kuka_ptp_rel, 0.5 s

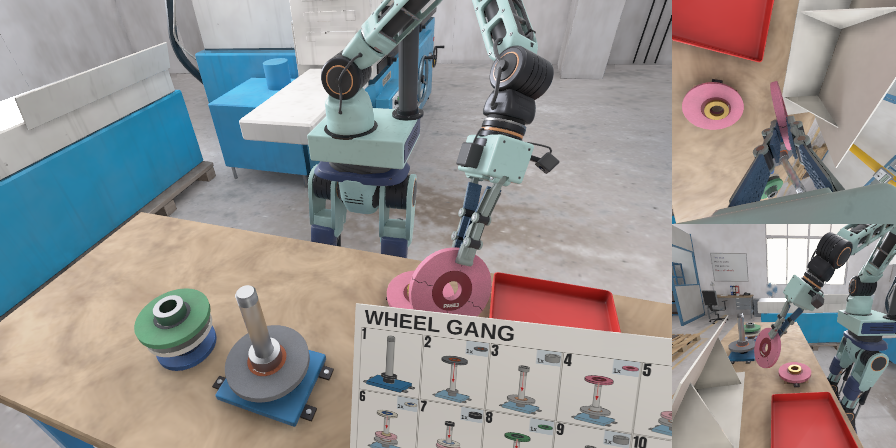R joints -90 44 -55 97 7 39 104, 496 359 229, 53 -16 -83, 76 53 38, 12. Torso joints 439. Base. Camera 1015 385 662, -73 -34 -59, -36 93 -9

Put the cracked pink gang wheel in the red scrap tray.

PTP_REL {A1 2.22, A2 -2.22, A3 10.10, A4 2.00, A5 5.11, A6 -10.89, A7 -5.09}
GRIP(0.0)
